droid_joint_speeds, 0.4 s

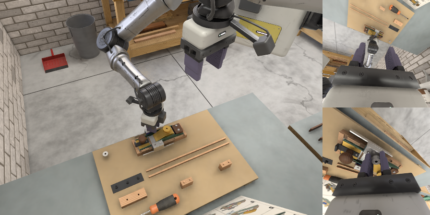R joints 35 43 -67 117 49 -91 146, 376 -178 81, 0 1 -100, -99 -17 0, 20. L joints 118 17 -95 101 117 -89 -29, 439 -1 502, 0 0 -100, 93 -36 0, 52. Torso joints 463. Base. Camera 807 115 808, -56 -33 -76, -52 86 0

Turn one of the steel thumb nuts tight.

[0.00, 0.00, 0.00, 0.00, 0.00, 0.00, 0.00, 0.63, 0.00, 0.00, 0.00, 0.00, 0.00, 0.00, 0.00, 0.45, 0.000, 0.000, 0.000, 0.000]
